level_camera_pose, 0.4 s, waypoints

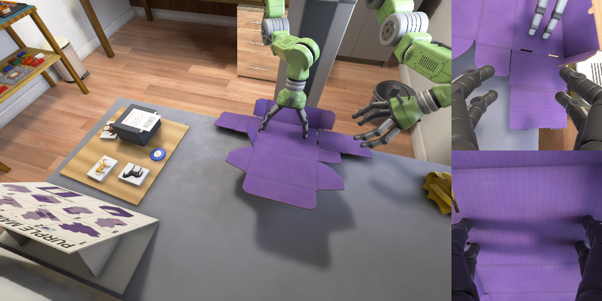R 185 628 549, -12 93 -35, 95 0 -31, 126, tips 18 -75 146, 18 75 146, -18 74 146, -18 -74 146. L 390 542 465, -65 75 13, 28 8 96, 80, tips 18 48 147, 18 -48 147, -18 -48 147, -18 48 147. Base. Camera 645, -3 81 59, 100 4 0
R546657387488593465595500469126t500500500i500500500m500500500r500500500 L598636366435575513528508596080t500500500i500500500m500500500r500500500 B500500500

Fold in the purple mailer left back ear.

R546660387482579442595500470119t500508503i500493503m500496501r500503502 L597644363417549528530496595080t500499500m500499500r500501500
